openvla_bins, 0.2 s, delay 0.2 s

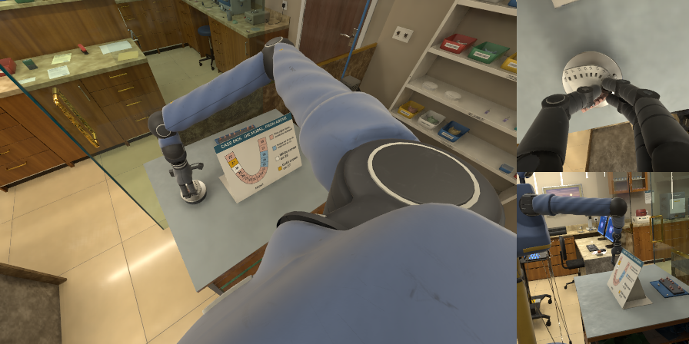R -311 82 911, -2 63 78, 27 75 -60, 4, tips 0 -14 177, 15 8 177, -15 17 178. Base. Head -45 52. Camera 1728, 0 -61 -79

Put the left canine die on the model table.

128 128 128 128 128 128 24 128 126 128 128 132 128 128 129 128 128 128 128 128 128
